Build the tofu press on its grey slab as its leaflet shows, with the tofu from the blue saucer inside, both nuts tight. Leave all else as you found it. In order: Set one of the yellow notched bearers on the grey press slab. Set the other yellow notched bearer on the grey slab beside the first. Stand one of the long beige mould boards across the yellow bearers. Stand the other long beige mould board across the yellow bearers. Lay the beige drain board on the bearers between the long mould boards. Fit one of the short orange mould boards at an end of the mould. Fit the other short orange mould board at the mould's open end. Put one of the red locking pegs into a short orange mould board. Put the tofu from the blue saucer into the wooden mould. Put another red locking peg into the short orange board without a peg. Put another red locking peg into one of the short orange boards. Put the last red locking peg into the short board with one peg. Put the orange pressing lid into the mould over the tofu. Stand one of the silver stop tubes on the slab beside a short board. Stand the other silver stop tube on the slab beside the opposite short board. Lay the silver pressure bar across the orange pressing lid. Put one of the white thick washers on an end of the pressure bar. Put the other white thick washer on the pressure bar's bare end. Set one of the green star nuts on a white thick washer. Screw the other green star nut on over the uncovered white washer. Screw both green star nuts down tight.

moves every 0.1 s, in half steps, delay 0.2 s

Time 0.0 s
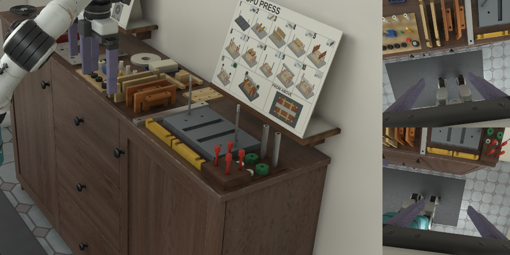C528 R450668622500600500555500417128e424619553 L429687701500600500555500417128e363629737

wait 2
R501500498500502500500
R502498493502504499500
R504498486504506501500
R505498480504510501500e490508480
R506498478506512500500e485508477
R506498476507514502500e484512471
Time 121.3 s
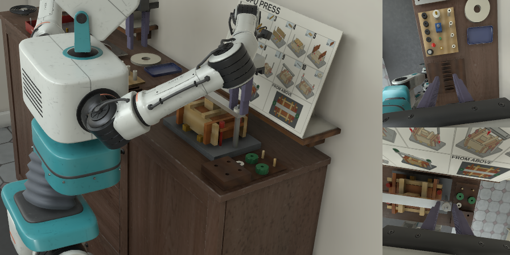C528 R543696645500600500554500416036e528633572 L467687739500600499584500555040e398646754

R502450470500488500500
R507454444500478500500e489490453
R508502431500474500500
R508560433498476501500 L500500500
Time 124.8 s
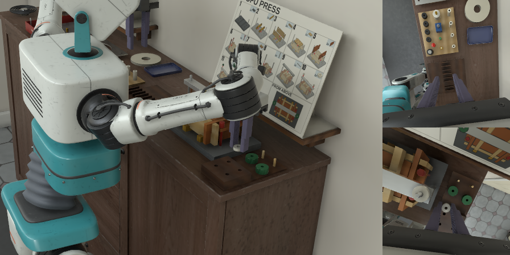C528 R542713629500600500573500431025e531643554 L467687739500600499584501555040e398646754

R429446588500510500500e486454585
R432454598501510502500e483460596
R437462607502510501500e479468603
R444468613502510499500e474476607
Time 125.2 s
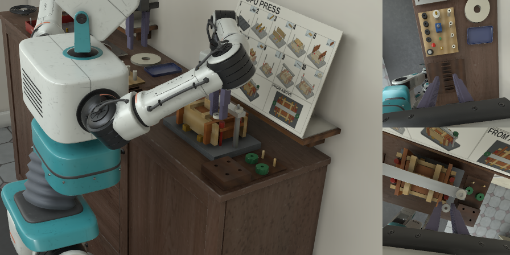C528 R527699646501600499567499426025e528632569 L467687739500600500584500555040e398646754

R454474617502510499500e467486613
R461478619502510501500e461496615
R472482622502510501500e453506615
R481486617504510499500
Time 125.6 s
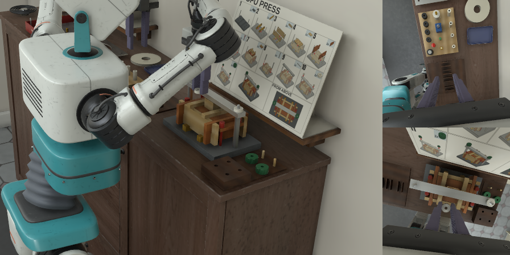C528 R515692671500600499561499421025e521626594 L467687739500600500584500555040e398646754

R490492592504510499500
R499494563502508499500
R504498530
hold
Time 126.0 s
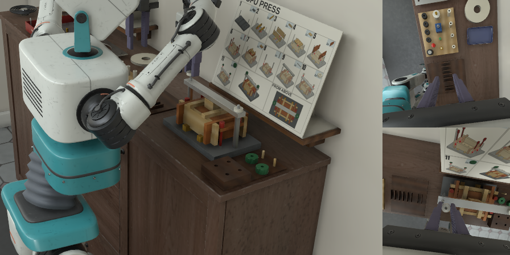C528 R511689693499600499555500417025e511629617 L467688739500600500584500555040e398646754

R502500499
hold
R500500500
R500506500
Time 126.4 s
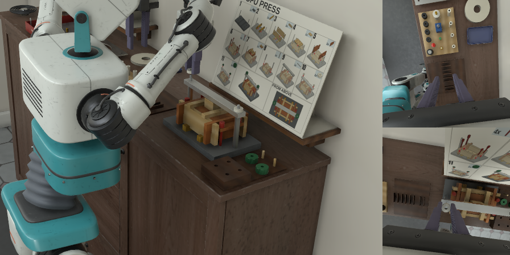C528 R511689695500600500555500416025e508631621 L467687739500600499584500555040e398646754

R502510499501500498500
R502512499
R500510500
R500510500
R500510500
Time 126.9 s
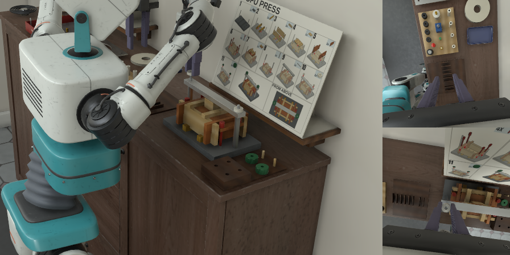C528 R511690695501600500555500416025e509631620 L467687739500600499584500555040e398646754

R500516500
R500520500
R501516502
R500510500500500500512
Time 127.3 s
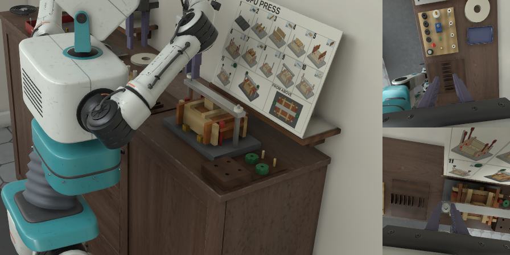C528 R511693695501600500555500416025e510632620 L467687739500600499584500555040e398646754

R500504500
hold
hold
hold
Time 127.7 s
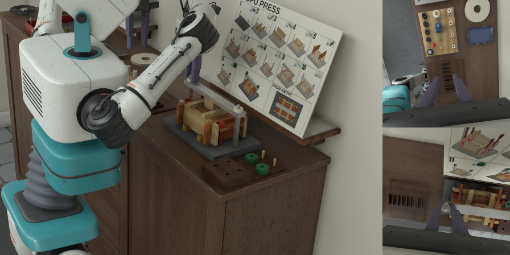C528 R511695695501600500554500416025e511633620 L467687739500600499584500555040e398646754

hold
R500498500
R500484500
R498464494
R495446468
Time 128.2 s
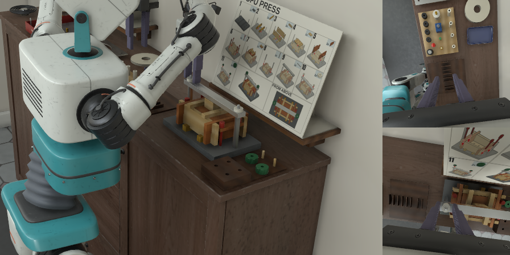C528 R511695695501600500554500416037e511633620 L467687739500600499584500555040e398646754

R495440437500500500508
R498462405e526458408
R506494386e537468388
R517520381e542486384
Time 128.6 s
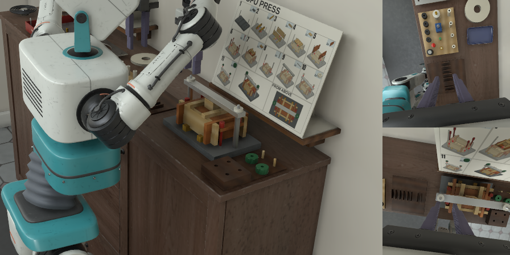C528 R510684686501600501555500416037e511627613 L467687739500600499584501555040e398646754

R526532385e541502387
R535542388497500503500e537516394
R543548394e532526398
R554554402e527534405
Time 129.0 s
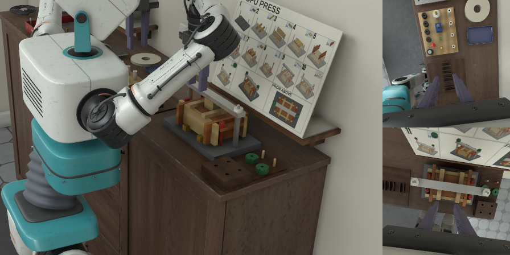C528 R515688661501600501555500416045e520623588 L467687739500600499584500555040e398646754

R561556406e523540411
R569556414e517544418
R576556423e513546428
R583556431e510546441
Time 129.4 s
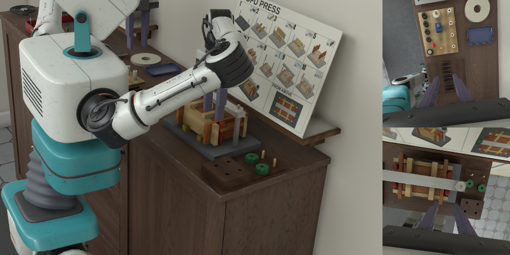C528 R527700640500600501555500416045e526630567 L467687739500600499584500555040e398646754

R587556438e507542452
R591556446e509540466
R590552456e509534479
R572538469
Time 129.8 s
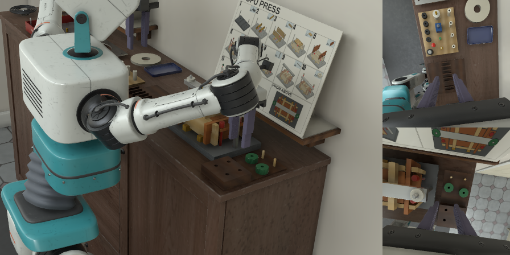C528 R545712626500600500555500416045e529640553 L467687739500600499584500555040e398646754

R549524482
R525510493
hold
R501500502
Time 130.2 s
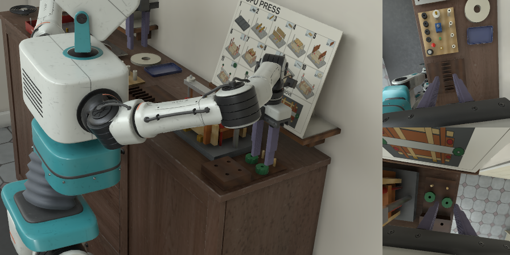C528 R559720620499600500555500416045e531646550 L467687739500600499584500555040e398646754

hold
hold
hold
R498514501
R498530501
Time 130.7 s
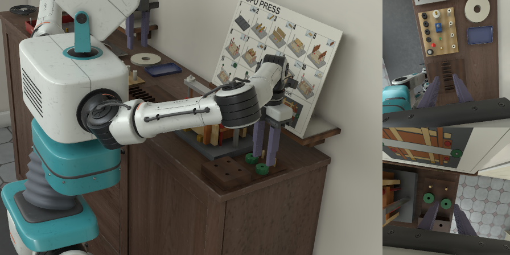C528 R560720620500600500555500416045e531647551 L467687739500600499584500555040e398646754

R500538500
R502534499
R500522500
hold
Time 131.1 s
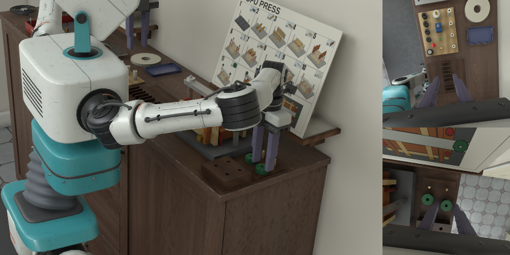C528 R559725620500600500555500416045e532649551 L467687739500600499584500555040e398646754

hold
R500498500500500500460
R500500500500500500460
R500500500500500500460
hold
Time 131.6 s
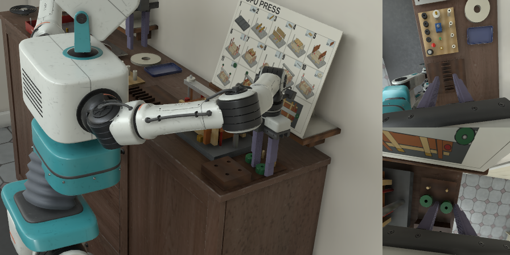C528 R559728620500600500555500416045e532650551 L467687739500600499584500555040e398646754

R500500500500500500490
R500500500500500500490
R500500500500500500490
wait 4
R500478500
R494454502
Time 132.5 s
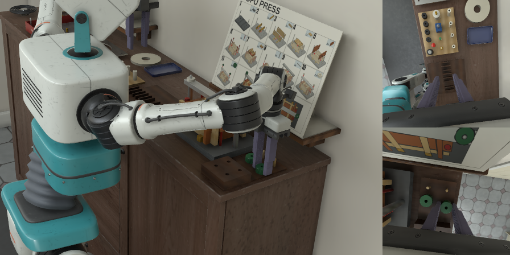C528 R559728620500600500555500416034e532650551 L467687739500600499584500555040e398646754

R464434514e487466499
R428424526e485456506
R406428543e486454518
R397442556e489454534
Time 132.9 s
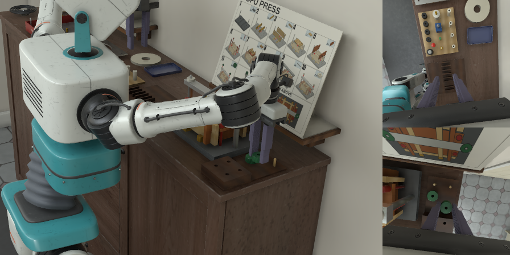C528 R554717622500600500554500416034e531646550 L467687739500600499584501555040e398646754

R399450568
R404454579
R411460589e490458584
R420462599e485458596
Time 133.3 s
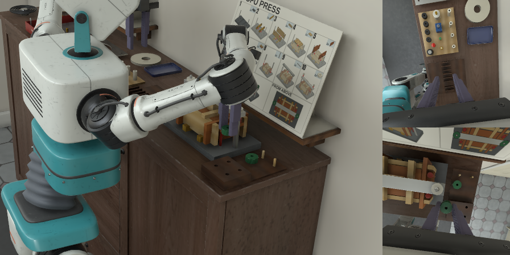C528 R533704634501600499555499416034e528636558 L467687739500600499584501555040e398646754

R431464609e480466605
R443466616e476476613
R457470622502500501500e470488616
R469472625e463498618
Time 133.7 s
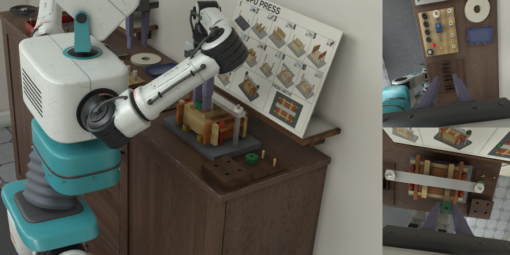C528 R516696656500600499555499416034e524627579 L467687739500600500584500555040e398646754

R482474628e456510618
R493476624e451520615
R502484597
R508492564
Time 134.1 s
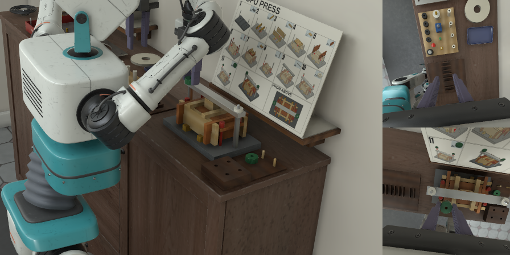C528 R509690683499600499555499416034e516626605 L467687739500600500584500555040e398646754

R509496533
hold
R502500501
hold
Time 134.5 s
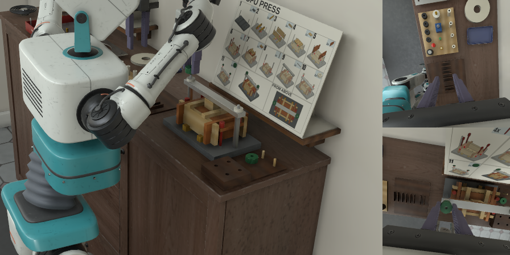C528 R510688695500600500555500416034e508631621 L467687739500600500584500555040e398646754

hold
R500504500
R502510499
R502512499
R500510500
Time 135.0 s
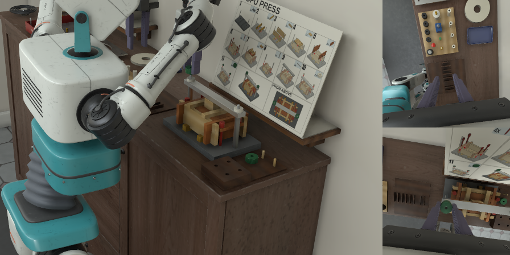C528 R510688695500600500555500416034e509631621 L467687739500600499584500555040e398646754

R500510500
R500510500
R500508500
R500504500500504500500
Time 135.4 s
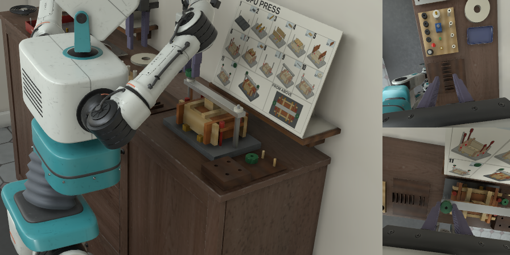C528 R510691695500600500555500416034e509631620 L467687739500600499584500555040e398646754

R502502499500526500500
R500502500500550500500
R500502500500568500500
R500502500500576500500e487484499
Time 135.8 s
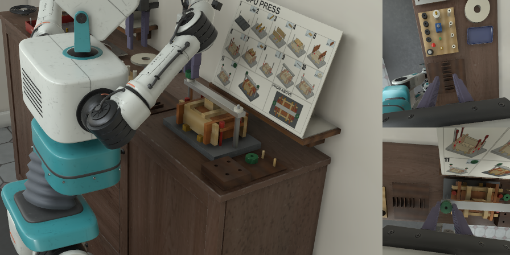C528 R510691695500600500543500410034e510631620 L467687739500600499584500555040e398646754

R500502500500570500500
R500502500500556500500
R500502500500536500500
R500502500500518500511
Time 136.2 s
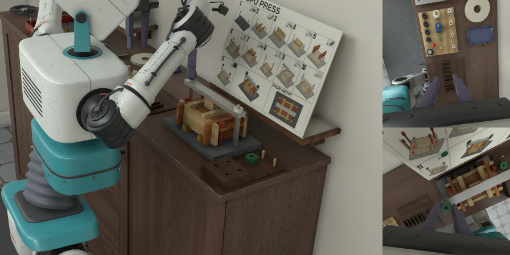C528 R510692695500600500492500400034e507629620 L467687739500600499584500555040e398646754

R500502500500508500500
hold
hold
hold
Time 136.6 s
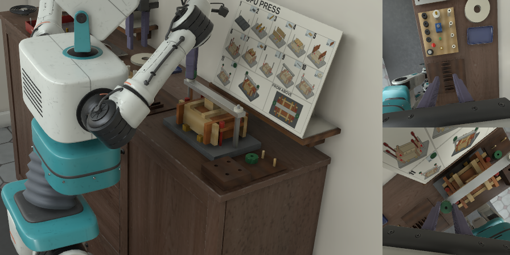C528 R510692695500600500478500402034e507628620 L467687739500600499584500555040e398646754

hold
R500496500
R500476500
R505456495500498500500
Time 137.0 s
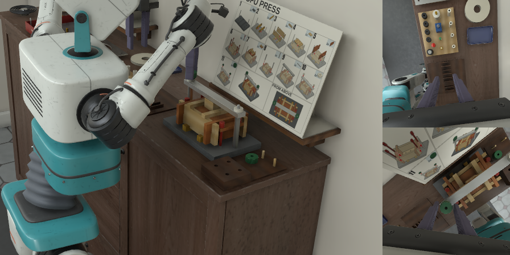C528 R510692695500600500479500402045e507628620 L467687739500600499584500555040e398646754

R525452464500494500500
R548458428500490500500
R565474407500488500500e540474412
R570490401500488500500e540482406
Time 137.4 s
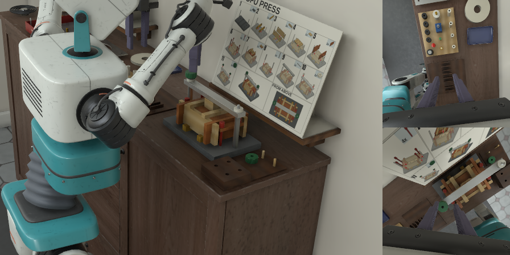C528 R514683690500600500482500402045e507626617 L466688739500600499584500555040e398646754

R569500400500488500500
R569506400498488501500
R569510400498490501500
R569514400498490501500e526512414
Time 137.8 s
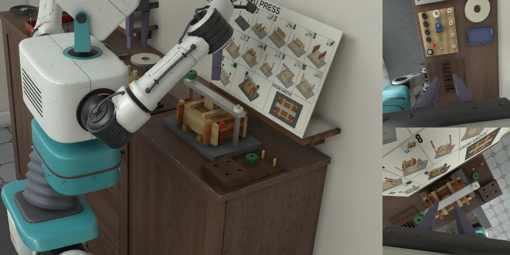C528 R529681668500600501491501400045e517622596 L467687739500600499584500555040e398646754

R568520400498490501500e520516415
R566524403498490499500e517522420
R562538410498488499500e517530427
R554554425498488501500e516534437
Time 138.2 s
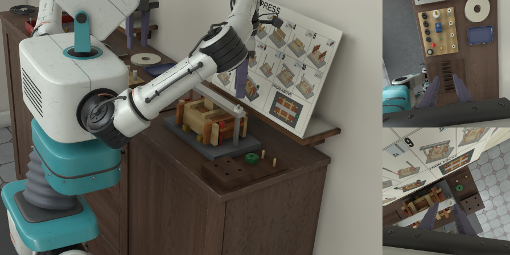C528 R544685647500600501499501400045e523625577 L467687739500600499584500555040e398646754

R531578456e518536460
R510596485e517534481
R500604500e519534493
R501600502e518534497
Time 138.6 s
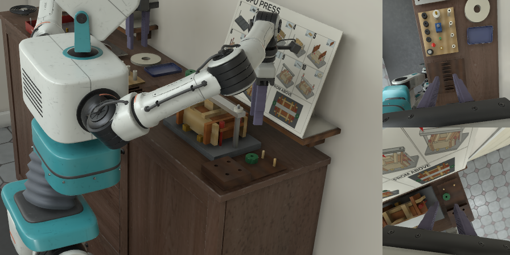C528 R554699633499600500505500400045e527633563 L467687739500600499584500555040e398646754

R500576500e512526499
R500548500
R501522502
hold
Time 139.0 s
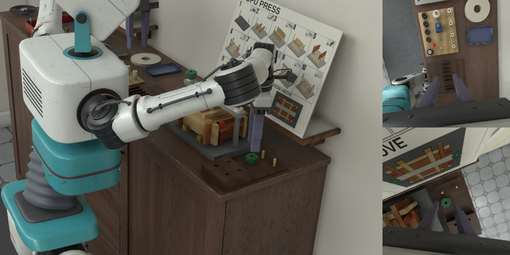C528 R554718633499600500505500400045e531640563 L467688739500600499584501555040e398646754

hold
hold
R498514501
R498530501
R499538498
